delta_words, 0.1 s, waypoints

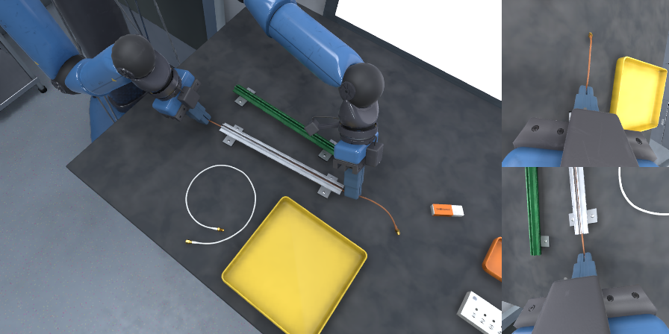R -107 683 460, 44 90 3, -42 24 -87, 1. L 214 673 275, 9 84 -53, -61 -37 -70, 1. Camera 705, 1 90 44, 100 -1 0

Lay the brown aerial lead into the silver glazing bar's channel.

R up 1 tipaway 0 open 14 L right 1 near 1 tipaway 0 open 14
